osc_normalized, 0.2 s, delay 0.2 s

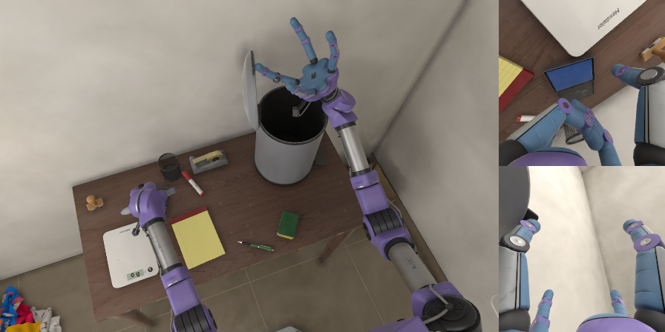R 780 -297 673, 33 53 78, -45 -63 63, 195, tips 0 -110 179, 109 0 179, 0 109 179, -109 0 179. L 852 214 81, 45 -2 -89, 3 100 -1, 150, tips 0 85 179, -26 0 112, 0 -85 179, 16 0 145. Camera 197 173 1434, 40 -24 -89, -48 -88 2

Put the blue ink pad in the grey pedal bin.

[0.000, 0.000, 0.000, 0.000, 0.000, 0.000, -1.00, 0.000, 0.000, 0.000, 0.000, 0.000, 0.000, 0.000, 0.000, 0.000, 0.000, 0.000, 0.000, -0.001, 0.003, -0.035, -0.006, -0.033, -0.227, -0.53, 0.000, 0.000, 0.000, 0.000, 0.000, 0.000, 0.000, 0.000, 0.000, 0.000, 0.000, 0.000]
